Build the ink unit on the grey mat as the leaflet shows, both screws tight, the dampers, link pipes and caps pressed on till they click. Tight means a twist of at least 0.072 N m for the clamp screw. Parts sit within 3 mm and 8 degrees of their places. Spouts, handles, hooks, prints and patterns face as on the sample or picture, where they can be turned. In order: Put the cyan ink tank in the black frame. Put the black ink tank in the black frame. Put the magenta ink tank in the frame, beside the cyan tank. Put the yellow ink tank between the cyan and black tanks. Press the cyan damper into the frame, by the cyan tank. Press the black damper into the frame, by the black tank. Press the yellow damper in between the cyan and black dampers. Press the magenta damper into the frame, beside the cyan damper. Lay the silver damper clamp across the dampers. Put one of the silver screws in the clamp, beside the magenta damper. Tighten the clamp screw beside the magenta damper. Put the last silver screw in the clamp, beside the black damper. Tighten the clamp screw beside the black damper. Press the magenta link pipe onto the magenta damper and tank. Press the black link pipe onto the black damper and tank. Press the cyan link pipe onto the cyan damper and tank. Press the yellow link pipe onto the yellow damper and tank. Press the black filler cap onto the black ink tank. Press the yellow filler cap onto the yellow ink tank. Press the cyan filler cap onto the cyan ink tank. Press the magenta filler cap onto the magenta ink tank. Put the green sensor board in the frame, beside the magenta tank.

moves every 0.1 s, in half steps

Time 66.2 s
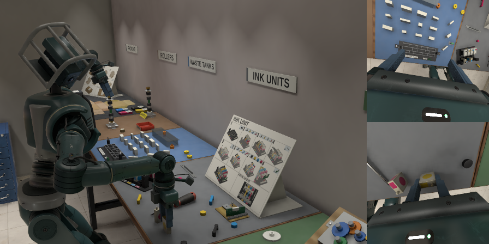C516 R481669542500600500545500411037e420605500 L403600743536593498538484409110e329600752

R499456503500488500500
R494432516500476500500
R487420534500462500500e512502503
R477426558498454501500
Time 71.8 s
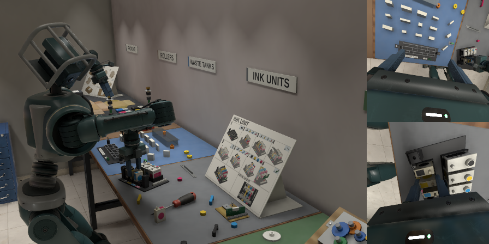C516 R442668647501600500572499569037e479586587 L403600743536593498538484409110e329600752

R500500500
R500500500500500500510
R500500500500500500508
hold
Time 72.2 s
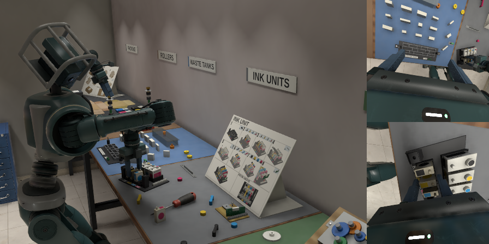C516 R442668647501600500572499569045e479586587 L403599743536593498538484409110e329600752

hold
R500496500
R500480500
R501462497500502500500
R505454482498520501500
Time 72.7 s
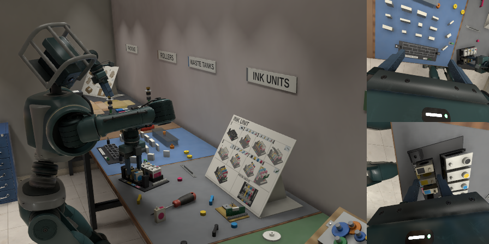C516 R442664647501600500573499569045e479584586 L403600743536593498538484409110e329600752

R513456466498542501500
R522470447500562500500
R527486432500574500500e497484418
R528498424498580501500e494490411
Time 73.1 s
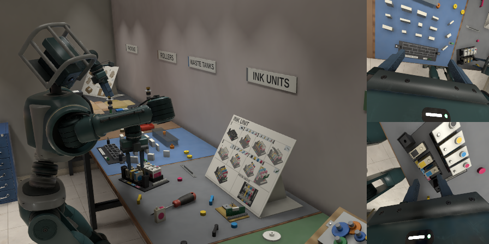C516 R446657636501600500594499534045e479579572 L403600743536593498538483409110e329600752

R528500424498580501507e489498409
R529502426500580500500e483504407
R529502426500580500500
R526502425498580501500
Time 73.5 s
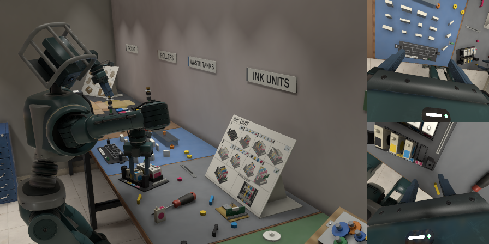C516 R452657620500600500597500475052e475580552 L403599743536593498538483409110e329600752

R526502425497580499500
R529502426497580499500
R529502426498582501500
R529502426500580500500e442520416
